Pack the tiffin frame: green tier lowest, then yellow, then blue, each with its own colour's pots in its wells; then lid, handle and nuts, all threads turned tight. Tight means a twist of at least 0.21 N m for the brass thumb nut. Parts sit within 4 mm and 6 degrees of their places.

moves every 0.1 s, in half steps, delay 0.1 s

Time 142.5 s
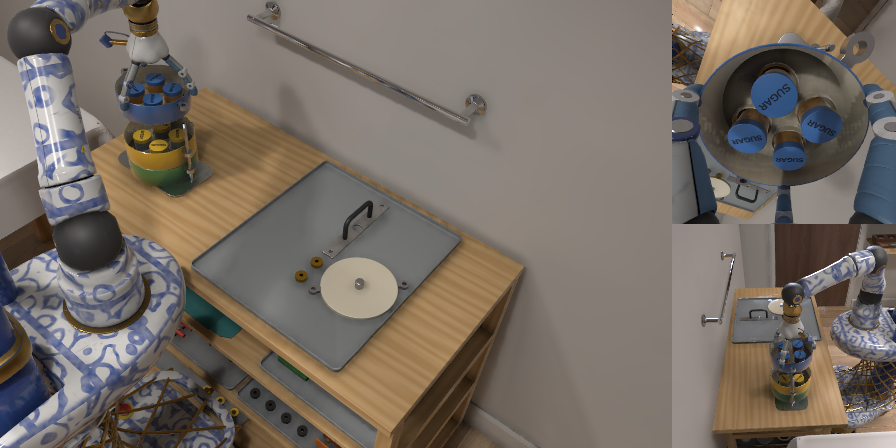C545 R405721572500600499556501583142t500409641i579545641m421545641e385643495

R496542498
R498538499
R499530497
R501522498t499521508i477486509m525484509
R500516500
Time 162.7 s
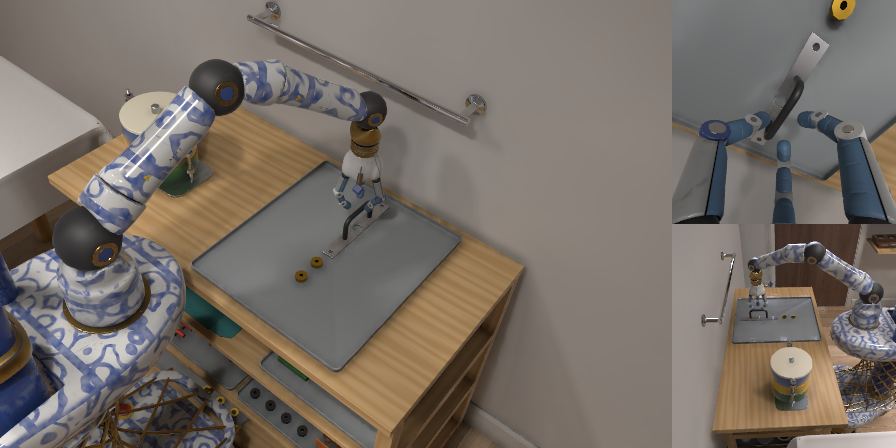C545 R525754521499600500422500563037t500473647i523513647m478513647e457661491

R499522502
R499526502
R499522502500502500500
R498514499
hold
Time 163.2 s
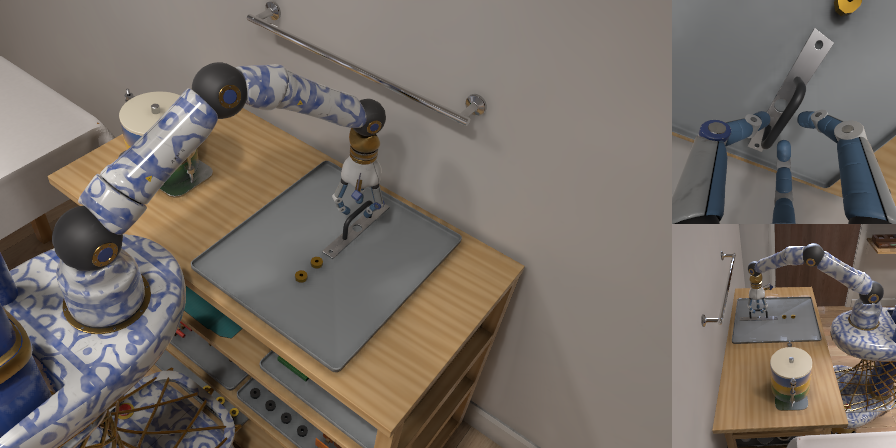C545 R525760522499600500423500563037t500473647i523513647m478513647e458663492

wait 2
Rt500503500i498498500m503499500
R500500500t500505500i496497500m505498500
Rt500505500i495497500m505497500
Rt500505500i495498500m505497500
Rt500505500i495498500m505497500
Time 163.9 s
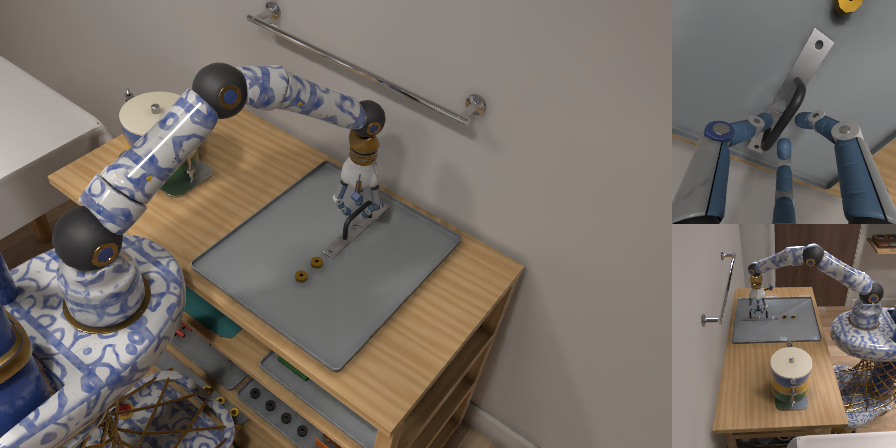C545 R525760522499600500423500563027t500478647i519511647m482511647e458663492

Rt500505500i495497500m505497500
Rt500505500i495497500m505497500
Rt500501500i495497500m505497500
Ri495497500m505497500
Ri495497499m506496499
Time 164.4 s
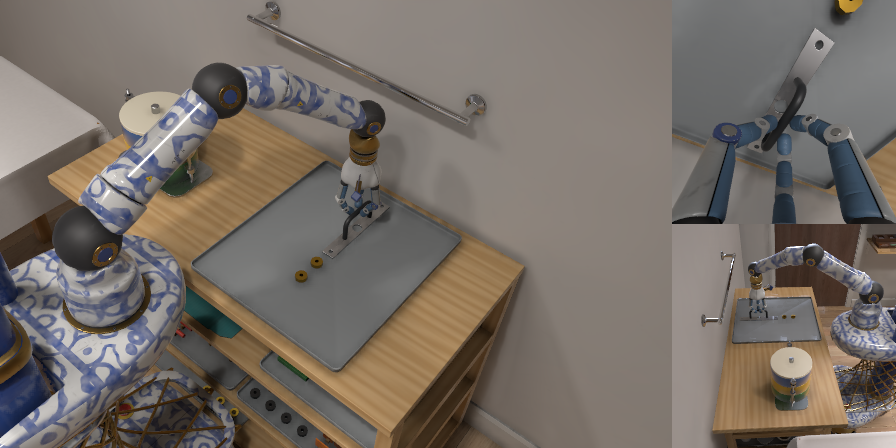C545 R525760522499600500423500563016t500482647i513508647m488508648e458663492

Ri494496499m506496499
Rm506496499
Ri495496499m506496499
Ri495496499
Rt500507497i494496496m506495495
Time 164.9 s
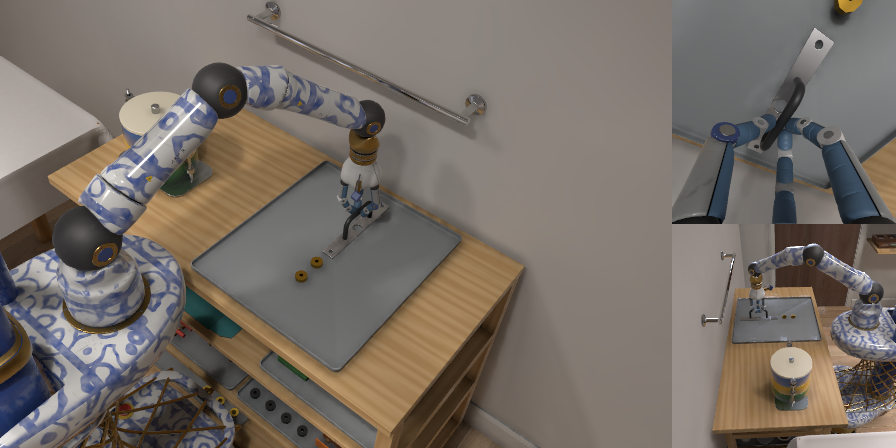C545 R525760522499600500423500563009t500481648i508505647m493505648e458663492

Rt500512495i489493492m512492491
R500498500t500515493i485491489m516490488
R500488500m515490489
R500472500
R500444500
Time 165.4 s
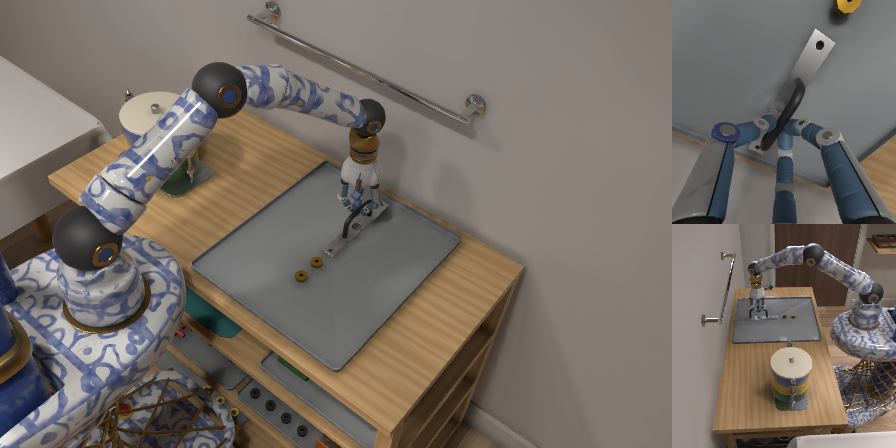C545 R525757522499600500423500563006t500482647i506505646m495505646e457662491

R500418500e481472492
R500392500e479468489
R499378502e482468483
R494376503500510500500e482470483
R483382507500520500500e479472489
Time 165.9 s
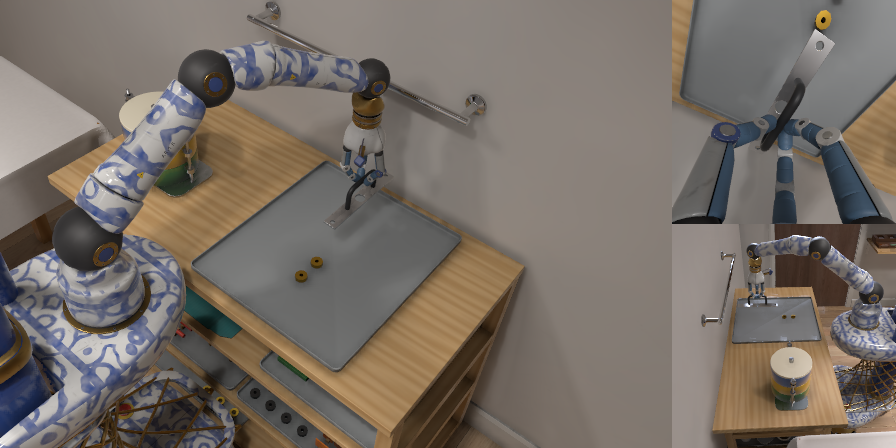C545 R525730522500600500425500566006t500482647i506505646m495505646e452654488

R457404518499528502500
R432430530499532502500
R411458541500536500500
R396480547500538500500
R386490548499540502500
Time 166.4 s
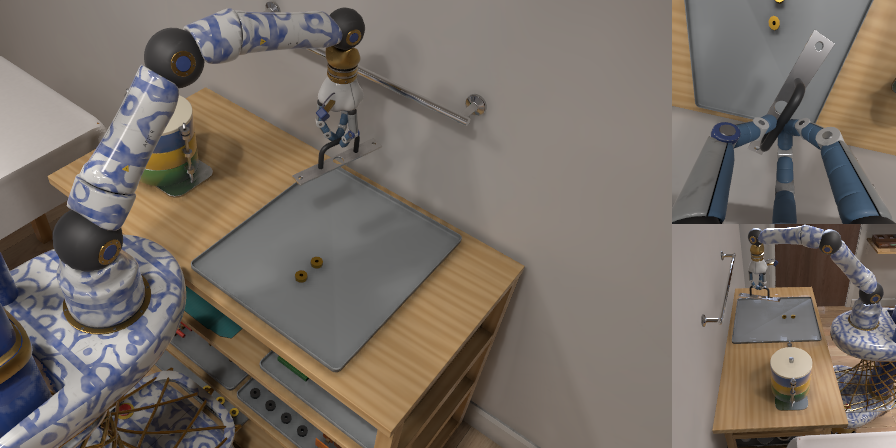C545 R506713530501600500447500585006t500482647i506505646m495505646e437643487

R383492551499542502500
R382494553499542502500e427474502
R382494553501542503500e429480501
R382492553501542503500
R381492550499542502500
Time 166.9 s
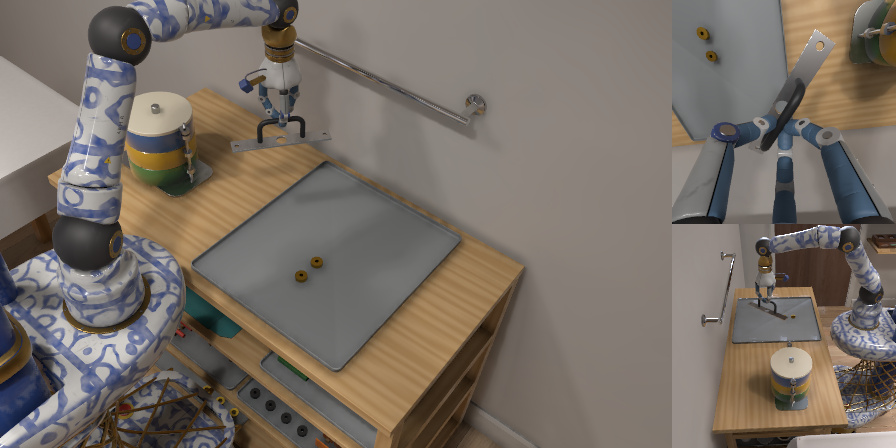C545 R474712544500600500484500599006t500482647i506505646m495505646e417636487

R383492551499542502500
R383494551499542502500
R383494551502542501500
R383492551502542501500
R383492551499542502500e450510514
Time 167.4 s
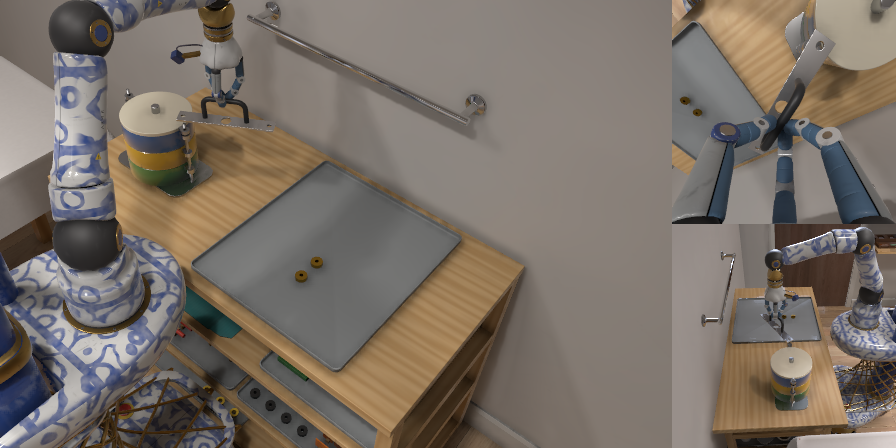C545 R442710557501600500523500597006t500482647i506505646m495505646e404634486

R383494551499542502500e449514520
R383494551501542503500e451516519
R389494548502540501500
R405494543502534501500
R423496534501526503500
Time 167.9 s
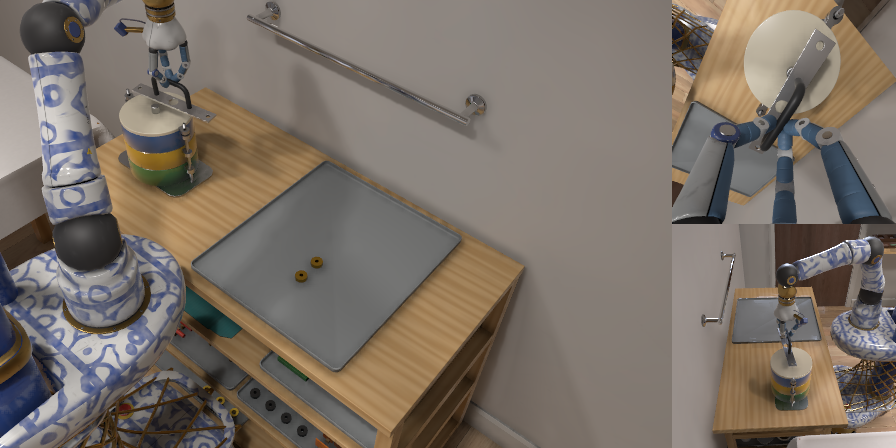C545 R412708570501600499556500583006t500482647i506505646m495505646e391639492

R451502519501518503500
R475508509500510500500
R491506504
hold
hold
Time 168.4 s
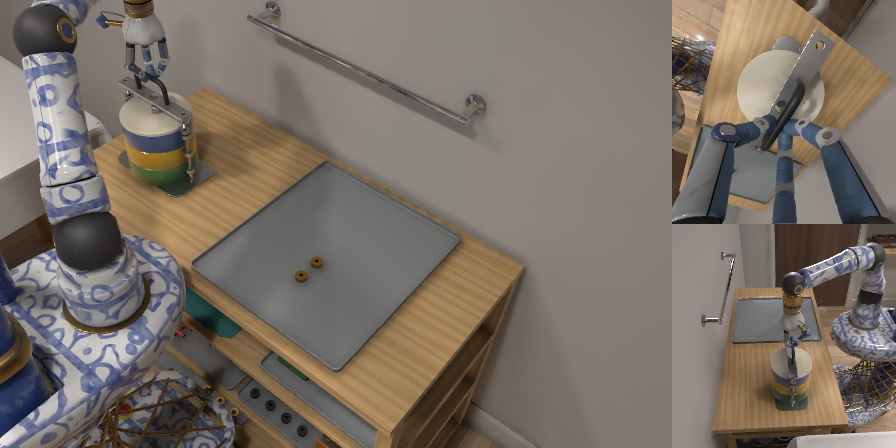C545 R405709573500600499564500577006t500482647i506505646m495505646e388641494

hold
hold
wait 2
R501508494503500504500
R501516489505500507500
R500518491
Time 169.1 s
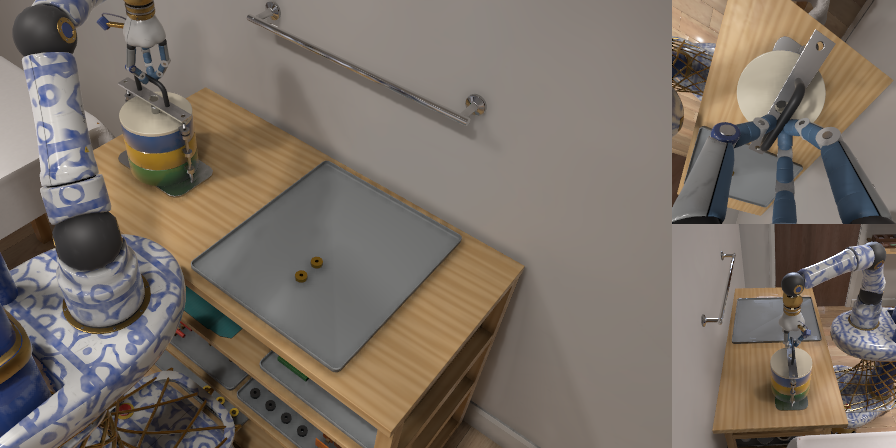C545 R405711572498600501563501577006t500482647i506505646m495505646e389640492

R500520496
R500520500
R502518501
R500516500
R498516499
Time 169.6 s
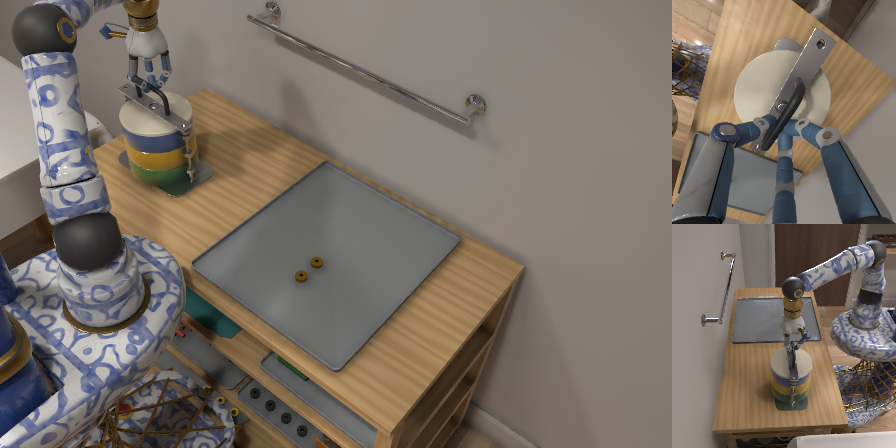C545 R405716571497600502563501577006t500482647i506505646m495505646e389640492

R500516500
hold
hold
Rm514494491
hold
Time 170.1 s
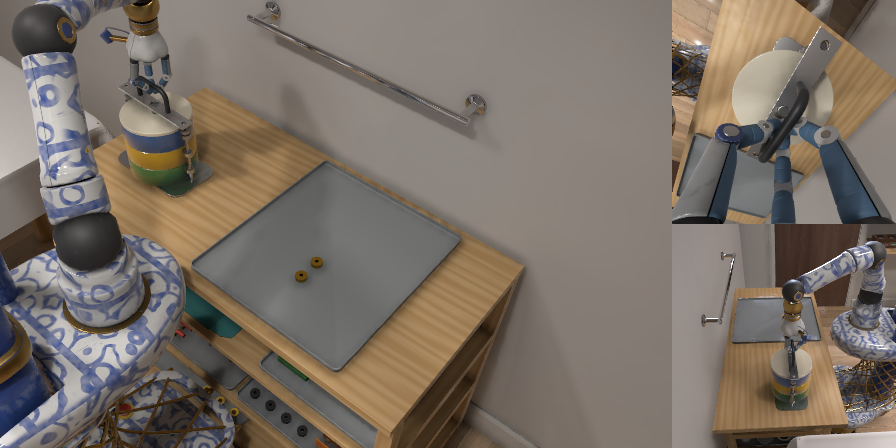C545 R405718571497600502563501577000t500489644i506501645m495501645e389640492

hold
R500492500
R500486500
R500482500
R501484498
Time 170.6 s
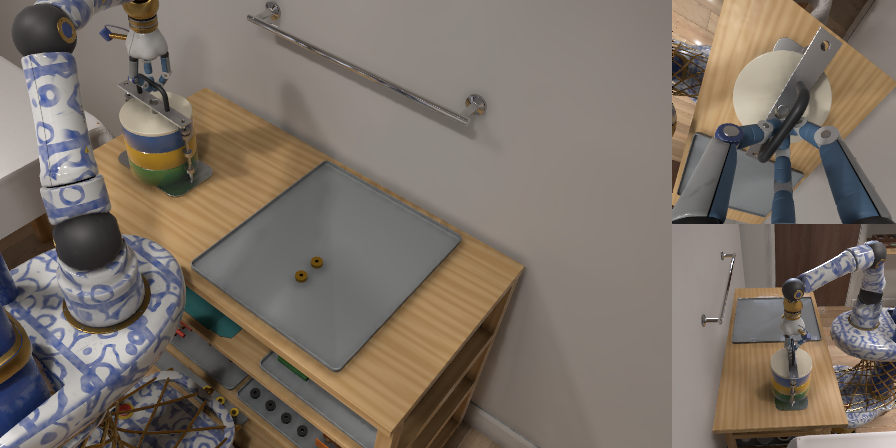C545 R405716571497600502563501577000t500489644i506501645m495501645e389640492

R501490498
R500494500
hold
hold
hold
hold
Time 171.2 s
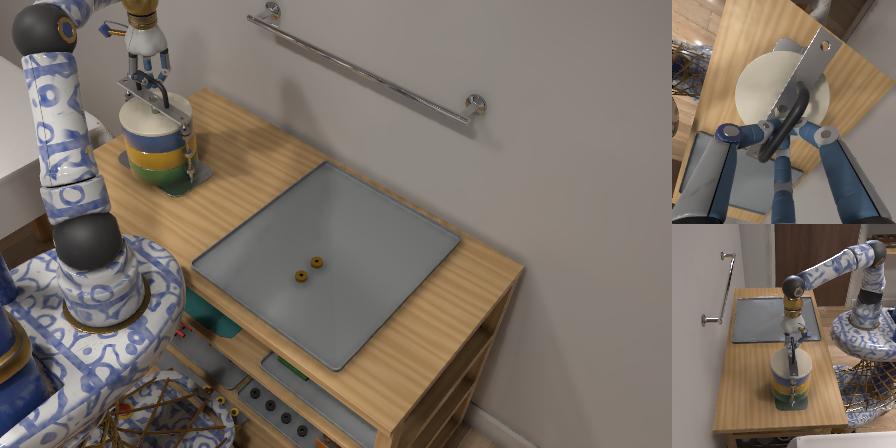C545 R405714571497600502563501577000t500489644i506501645m495501645e389640492

hold
R497508501497498496500
R496516503495498493500
R496520503496498495500
R499520502
R500520500
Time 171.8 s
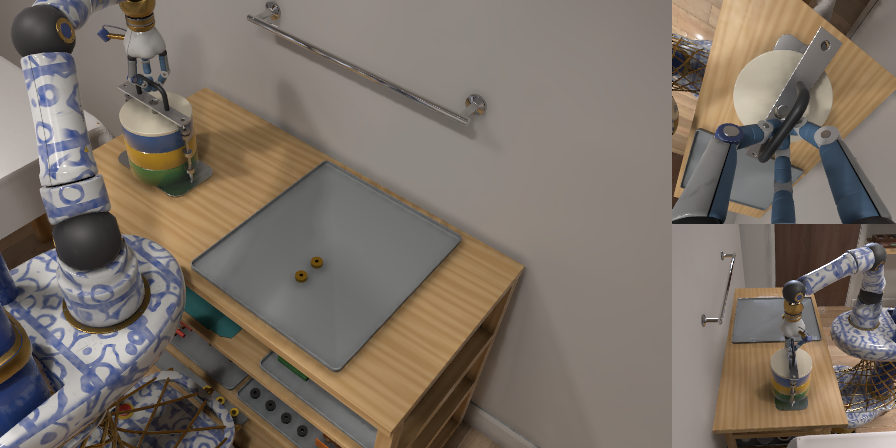C545 R405718572500600499562501578000t500489644i506501645m495501645e388642494

R500520500
R500516500
R501514498
R500510500t500500503i498501502m502501502
R500504500
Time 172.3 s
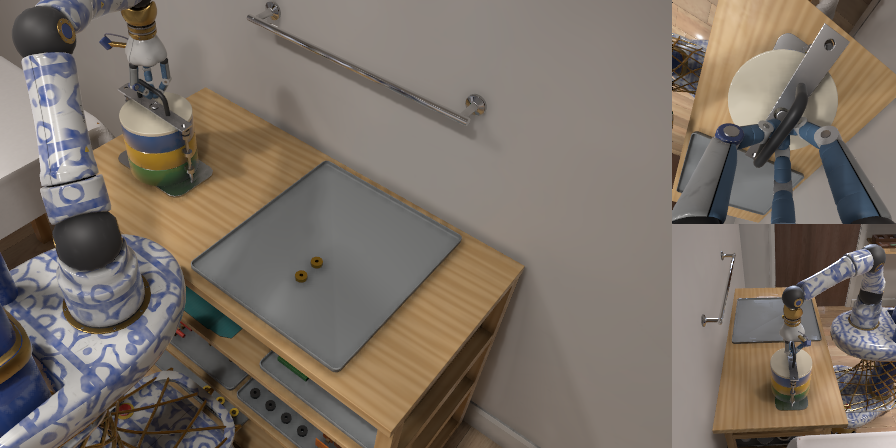C545 R405723572500600499562501578000t500489644i506501645m495501645e387642495

Rt500501502m502501501
Rt500505500
Rt500503500i500502499m499502499
Rt500497499i505504498m494504498
Rt500490499i510506498m490506498
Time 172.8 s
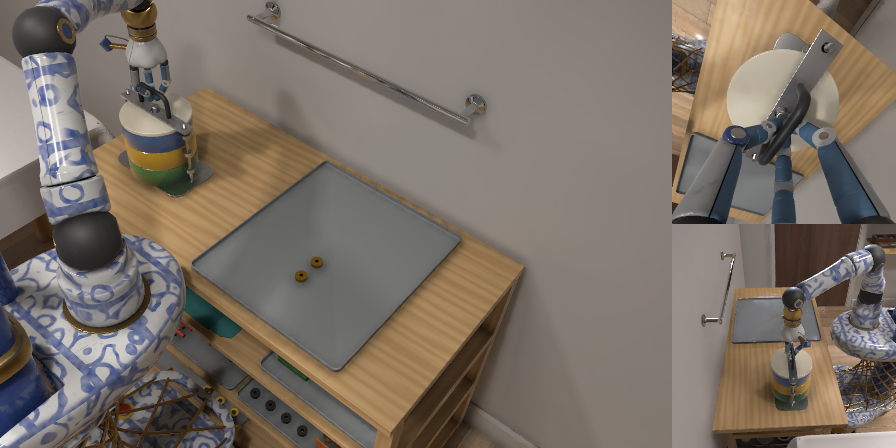C545 R405723572500600499562501578001t500491647i507504648m493504648e387642495

Rt500485499i514508499m486508499
Rt500482500i516510500m484509500
Rm488507500
Ri508504500
hold
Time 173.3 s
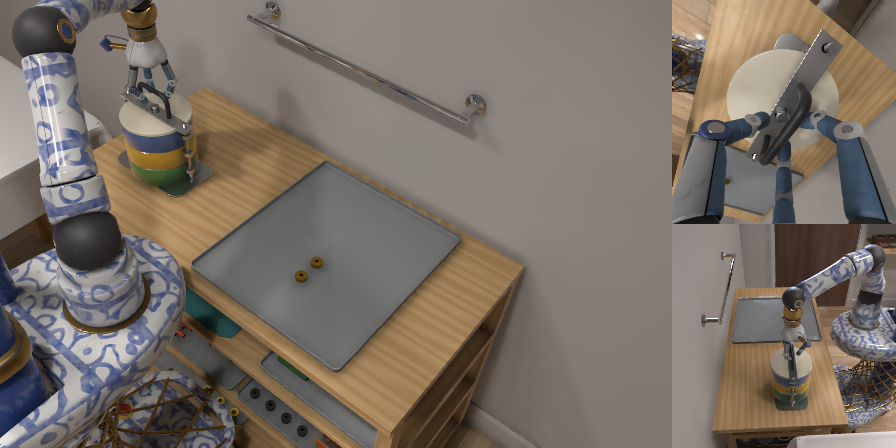C545 R405723572500600499562501578042t500470646i524515646m475514646e387642495

hold
hold
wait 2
R502484501t500503500i497499500m503499500
R504466505t500502500i498499500
R506446501t500506498i493496498m507496498
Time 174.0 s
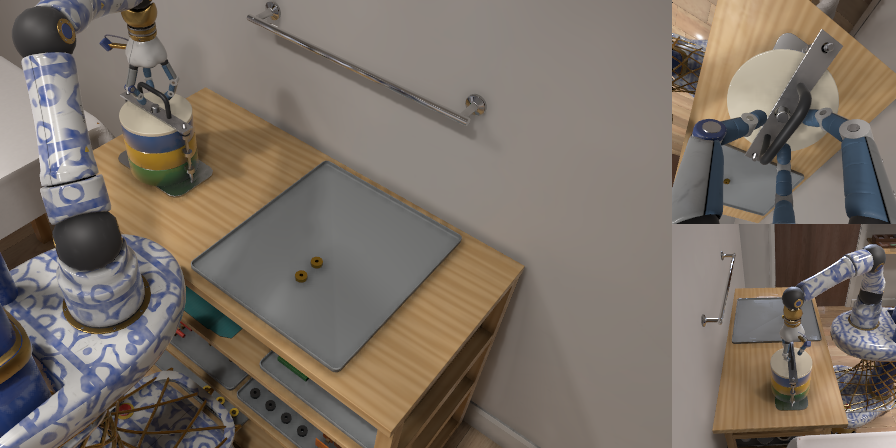C545 R405720572500600499562501578043t500470646i526515646m475515646e388642494

R509436496500498500500t500502500i498499500m501499500
R528454476500494500500t500504499i496498499m504497499
R550484456500492500500t500499501i501501501m498501501
R574504437500490500500t500502500i497498500m503498500
R590510423498488499500t500499501i501501501m498501501
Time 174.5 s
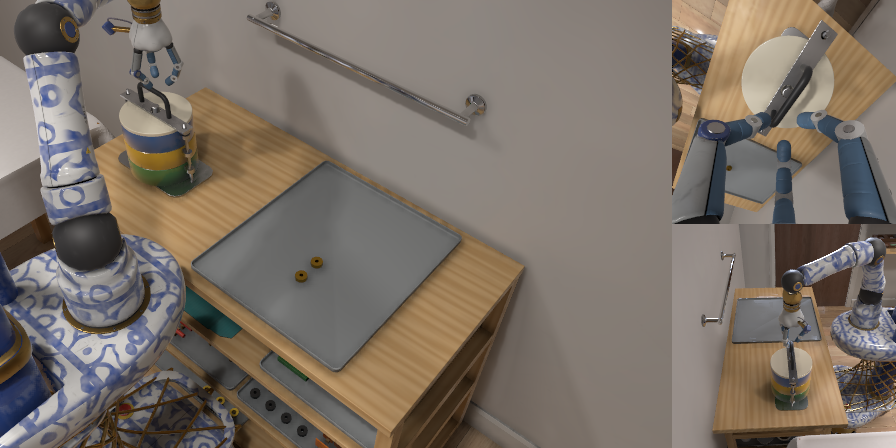C545 R413711566500600500559500581035t500474646i522513646m478513646e393635487

R598512418498488499500i501501501
R600514417498488499500e531476458
R600514417498486499500t500499500e529480463
R598514418498486499500
R598514418500488500500
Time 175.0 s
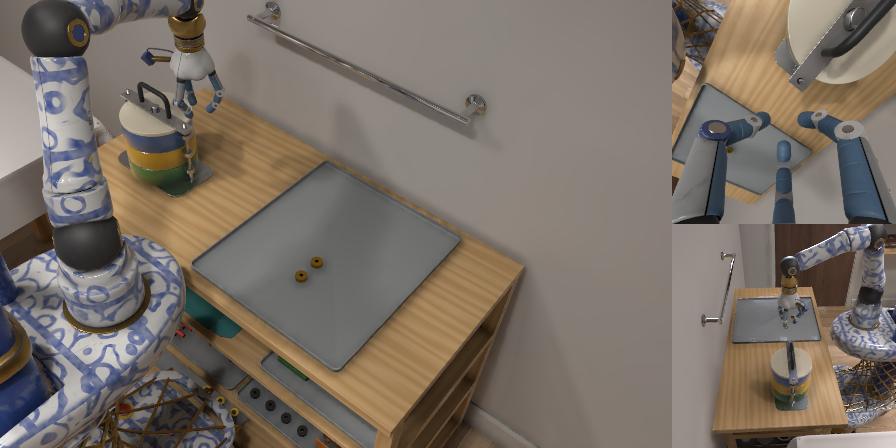C545 R439714544500600500548500588037t500473646i523513647m477513646e402629475

R598514416498488499500
R598514418498488499500
R599514419498488499500
R597516415498486499500
R595514414499486497500
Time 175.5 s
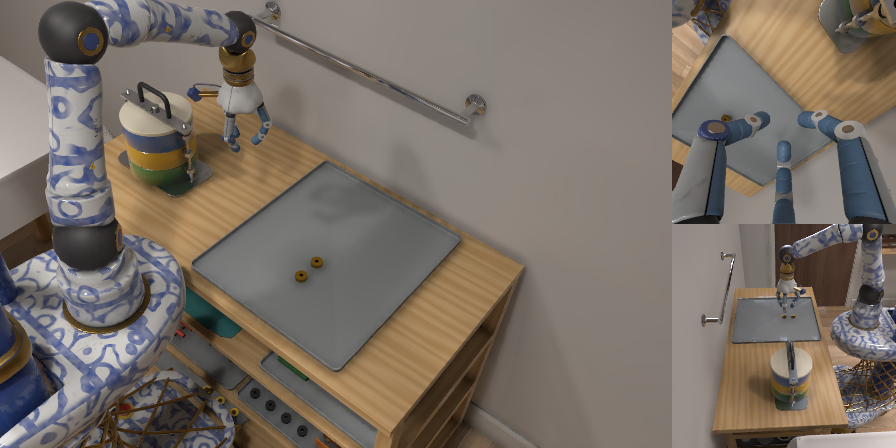C545 R466718522499600499538501593037t500473646i523513647m477513646e412627470

R595514414499488497500e530506507
R598514416498488499500e538512518
R598514421498488499500e546516520
R596516422501488498500e551518518
R578520433501490498500
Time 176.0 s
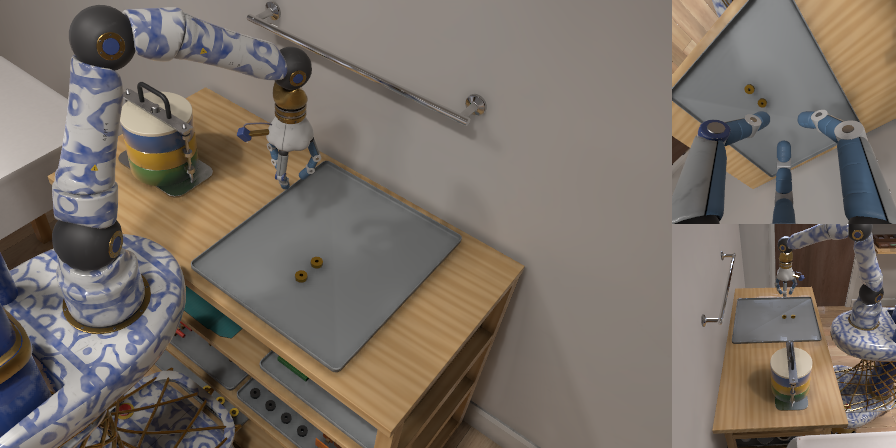C545 R492722500499600499526501596037t500473646i523513647m477513646e423630474

R557530451499490497500
R531560476499490497500
R511590492499490497500
R503612499498492499500
R500622500500494500500
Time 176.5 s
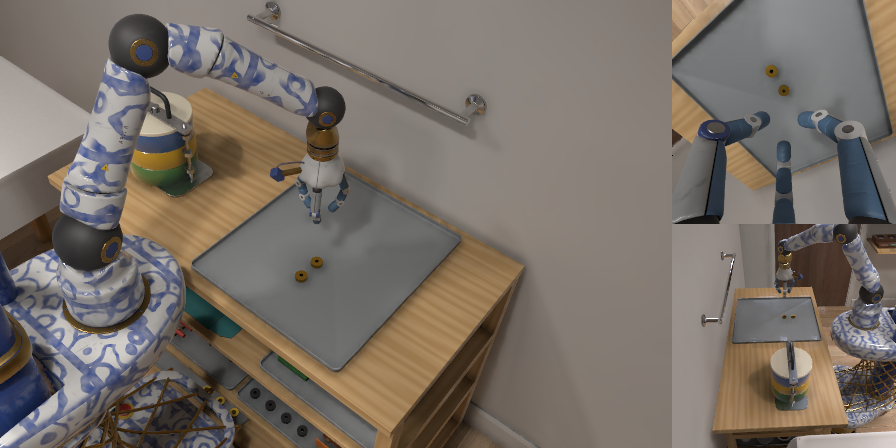C545 R503738492500600499517501599037t500473646i523514647m477513646e434637480

R499622502501496498500e544544537
R497610501e540544532
R497580501e531534523
R497550501
R497524501
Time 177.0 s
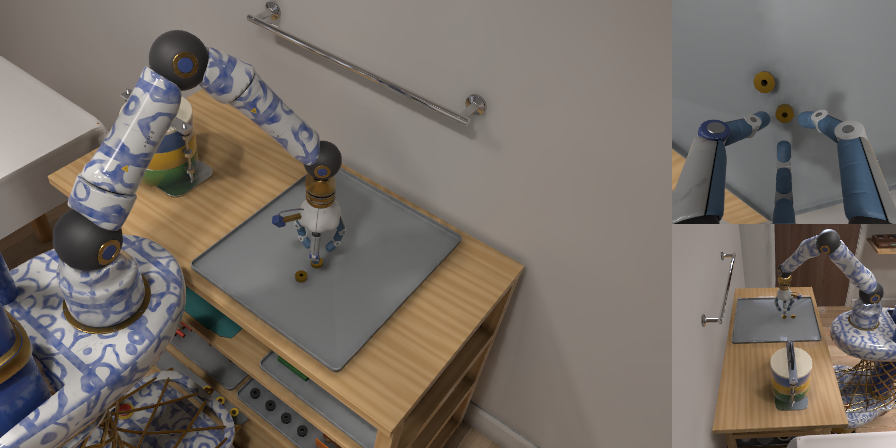C545 R503766491499600499515501599037t500473646i523514647m477513646e444647487

hold
hold
hold
hold
R499510502
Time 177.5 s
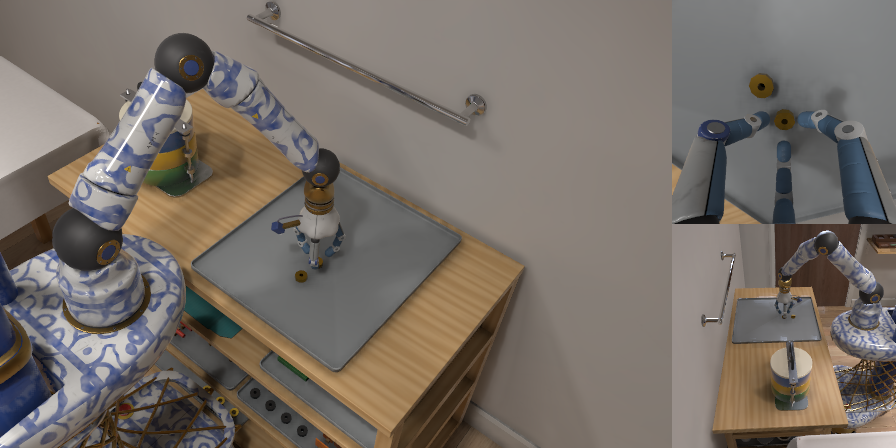C545 R502768491500600500515500599037t500473646i523514647m477513646e445647487

R499520502
R499526502
R500524500
R500514500
R500504500
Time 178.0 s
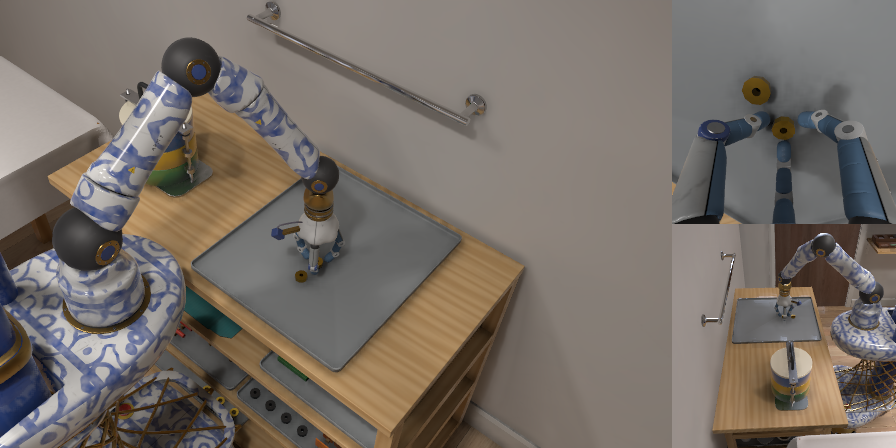C545 R502773492500600499515501599037t500473646i523514647m477513646e447650488

hold
R500500500
Rt500502500i498498500m502499500
Rt500508500i496497500m504498500
Rt500510500i496497500
Rt500505500i495497500m504498500
Rt500504500i495498500m504498500
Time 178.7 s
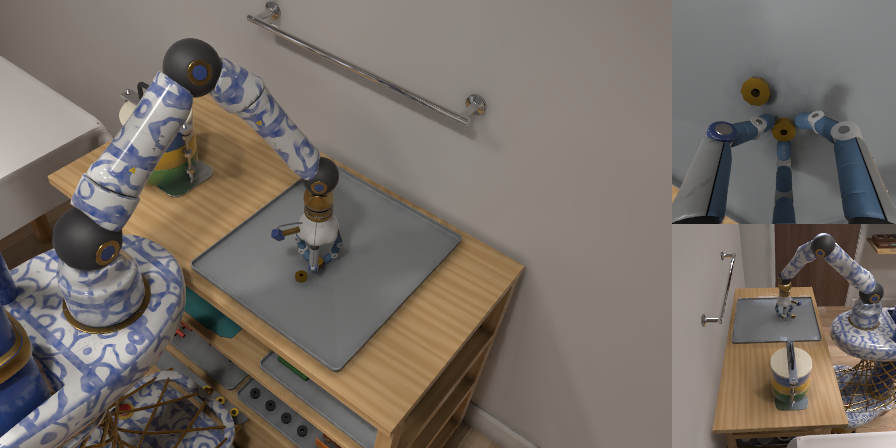C545 R502773492500600500515500599026t500481647i519511647m481511646e447650488

Ri496498500m504498500
Rt500501500i498499499m502499500
Rt500504498i494496497m506497497
Rt500507496i489494494m510494495
hold
R500496500t500506497i491496496m508496496
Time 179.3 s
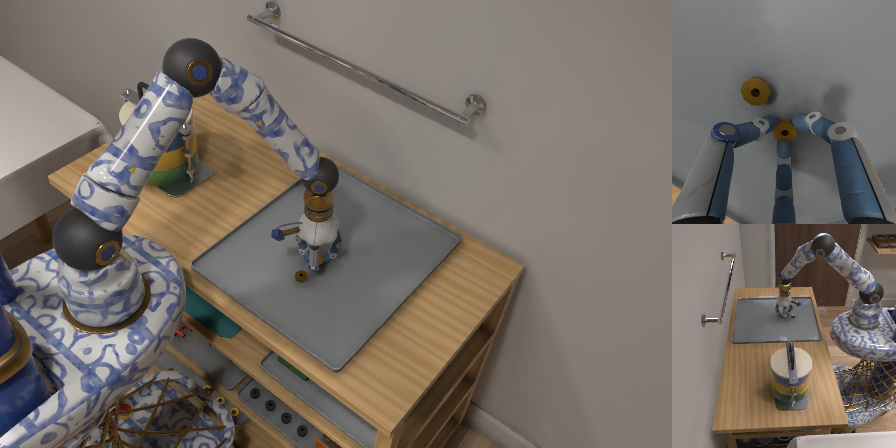C545 R502773492500600500515500599022t500483646i517509646m482510646e447650488

R495486504500496500500
R487474511500490500500
R464464529500478500500
R441456548500464500500
R423448564499454502500
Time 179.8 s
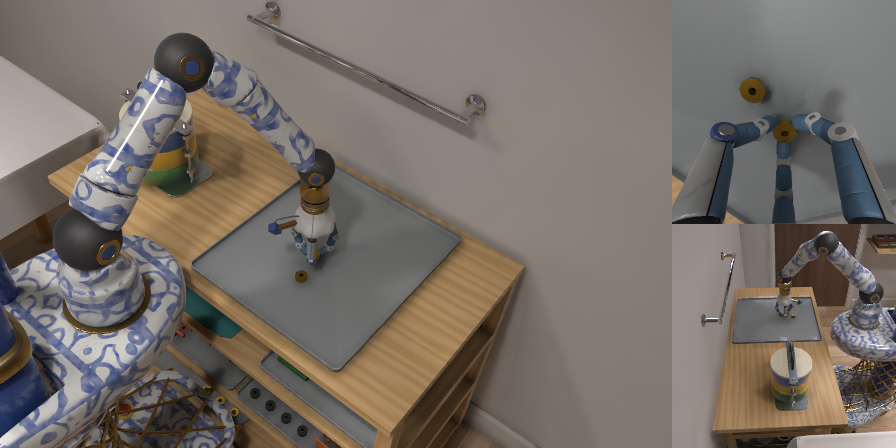C545 R497767496500600500503500600022t500483646i517510646m482510646e440644487

R414442572499448502500i491495496m510495496e423460491
R410442577497444501500t500507497i490494495m511494495
R408442576497444501500t500508497i489493495m513494494
R411440575500444500500
R411440575501444503500m512494494
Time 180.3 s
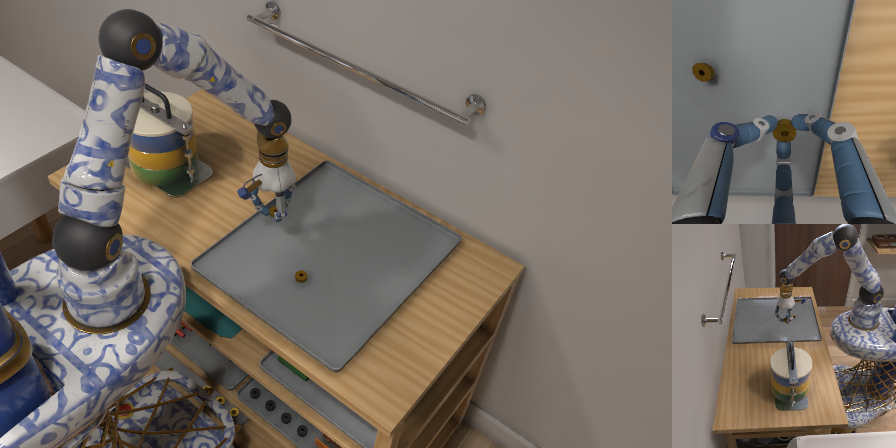C545 R474752515501600499455501589022t500483646i517509646m482510646e421634482

R410440577499444502500i488494494
R410442577499444502500
R409442574499444502500
R411442575499446502500e467492494
R411440575502446501500e470496500
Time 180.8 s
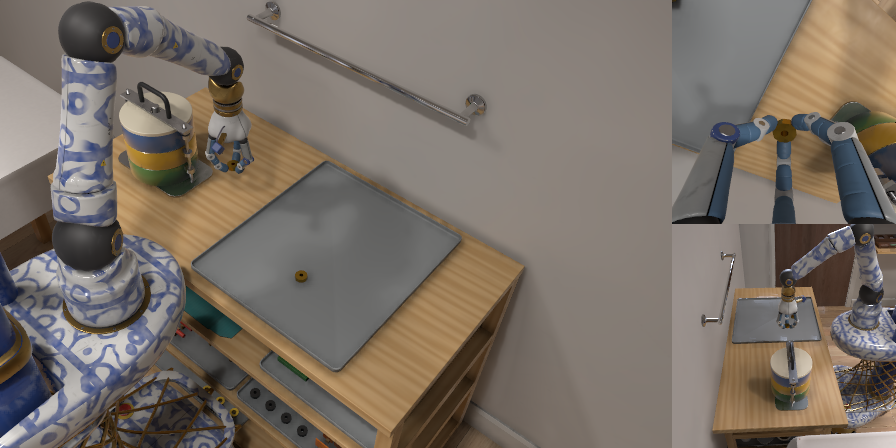C545 R449736535501600499416502555021t500483646i517509646m483510646e411630477

R411442575502446501500
R415444571499446502500
R423450564499452502500
R443464547502466501500
R464478529502478501500
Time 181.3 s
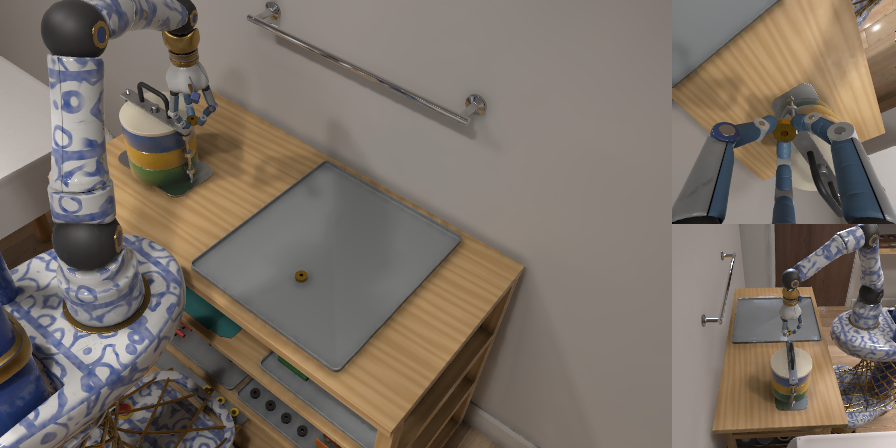C545 R427721553501600499401502511021t500483646i517509646m482510646e406631480

R484488514t500507497i490496496m510495496
R494496506t500506498i492497497m508496497
hold
Rm509496496
hold
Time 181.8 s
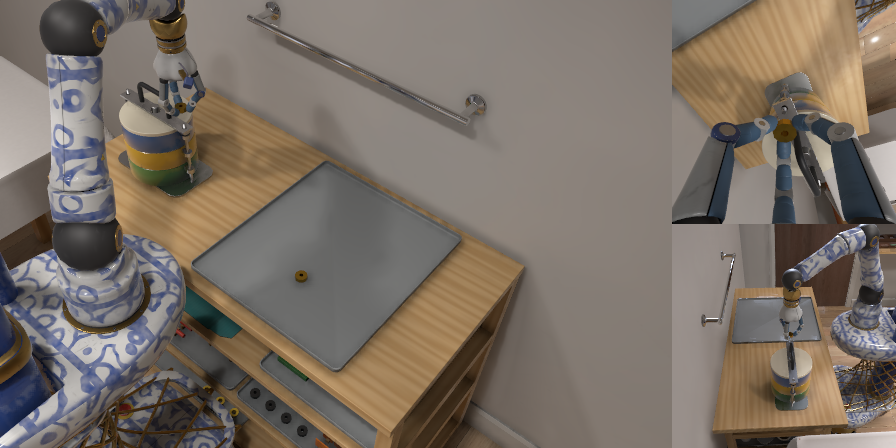C545 R424719556501600500400501504022t500483646i517510647m482510647e405631481

hold
hold
R502516496
R505532496
R504538497
R503534499
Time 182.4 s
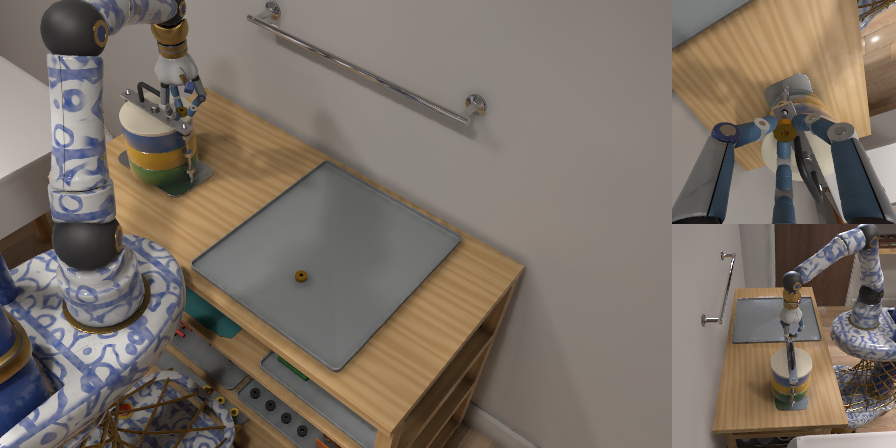C545 R424724555501600500400501504022t500483646i517510647m482510646e406632482

R501526498
R501518498
R500508500
hold
Rt500506497i491495496m510495495
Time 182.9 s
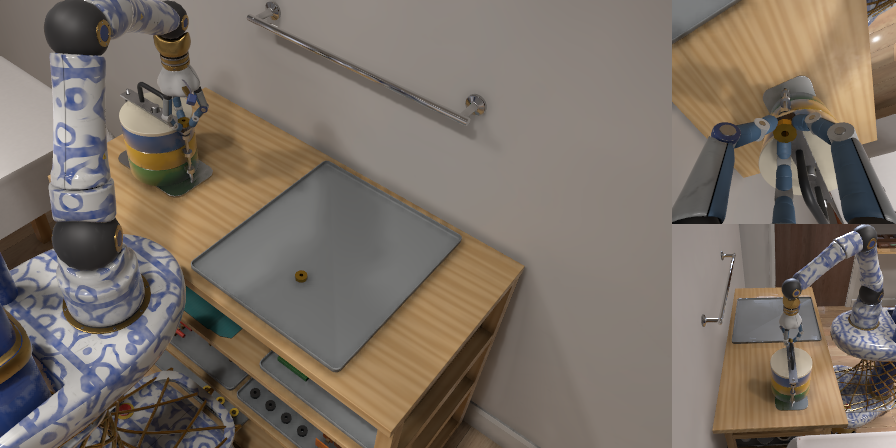C545 R424729555501600500400501504022t500483646i517510647m482510646e406632483

Rt500508496i490494495m511494494
R500502500500506500500i489494495m513494494
R500502500500548500500t500505497i493496496m509496496
R502500501499594502500t500506497i492496496e480504508
R502500501499614502500i490496495m510494495
R502500501500618500500t500508497i488495495m511493495
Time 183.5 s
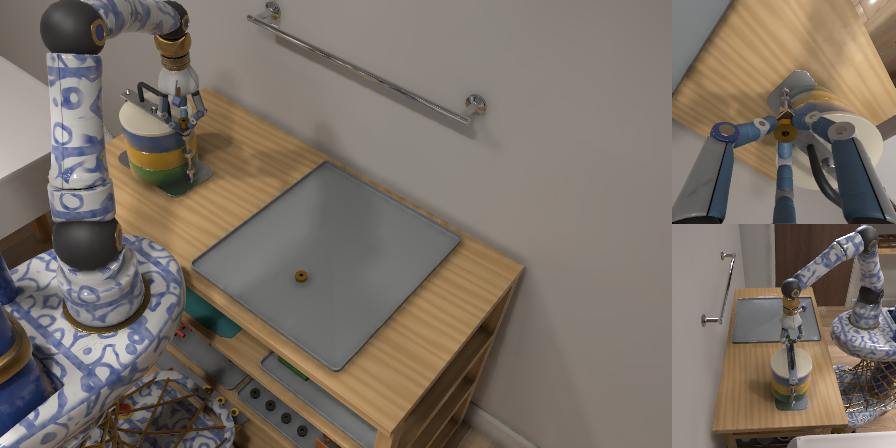C545 R424729555500600499418501557022t500483646i518509646m483511646e403633485

R502500501500620500500i486495494m510492494
R502502501500612500500m510492495
R504500502500572500500t500508496i486496494
R504500502
hold
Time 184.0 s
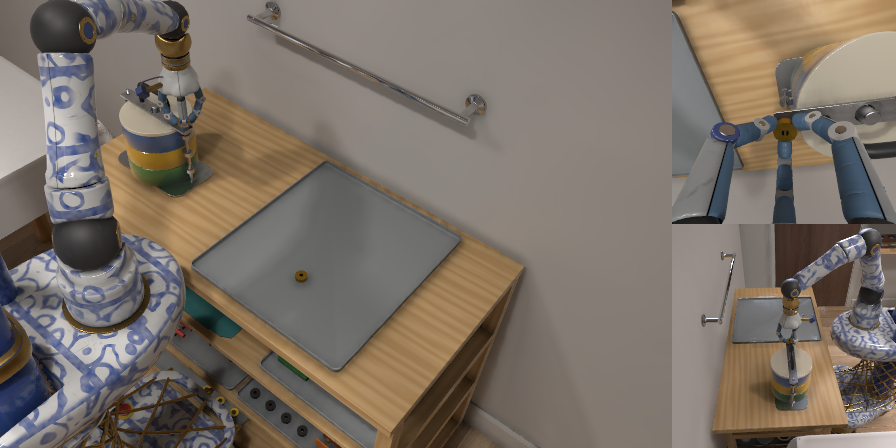C545 R424729555500600499480501598022t500483646i518509646m484510645e400634486

hold
R502500501500500500500
hold
R502500501
hold
R500500500500500500500i486497494m509492495
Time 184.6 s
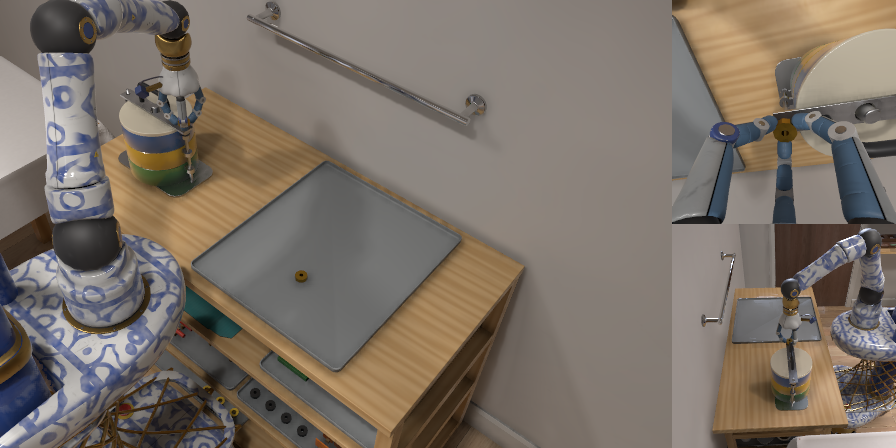C545 R424729555500600499480501598021t500483646i518509646m484510646e400634486

hold
hold
hold
hold
R500500500
hold
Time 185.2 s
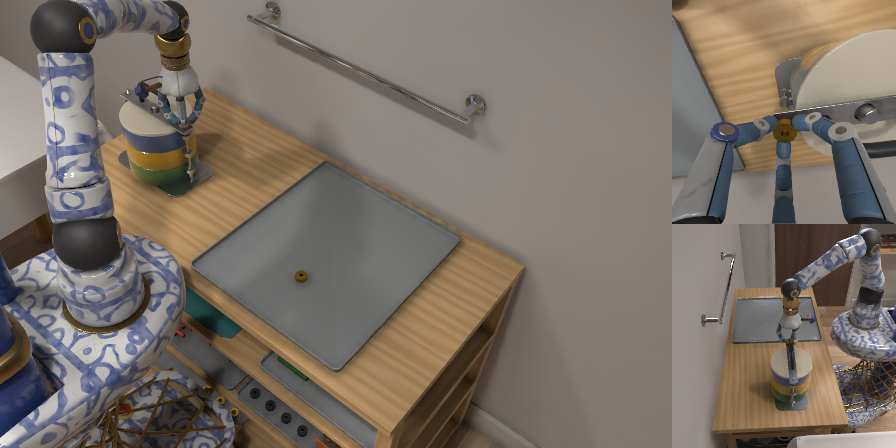C545 R424729555500600499480501598021t500483646i517510646m482510646e400634485

hold
Rt500507497i490497496m509495496
Rt500503499i496499499m504498499
Rt500499500i501500500m499500500
Ri501501500m499500500
Rt500498500i502501500m499501500
Rt500498500m499501500
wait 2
R500498500t500498500
R502492501t500498500i501501500
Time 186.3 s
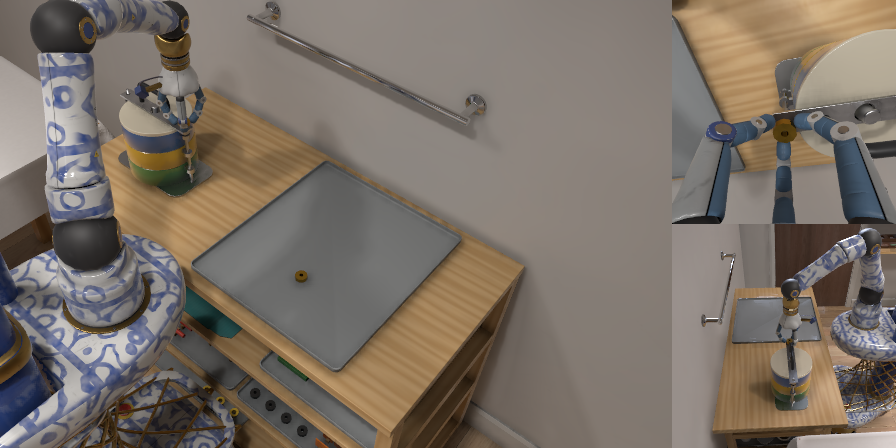C545 R424729555500600499480501598028t500480646i519511646m480511646e400634485

R504484502503500499500t500498500
R501478503
R499478502t500499500
R499486502
hold
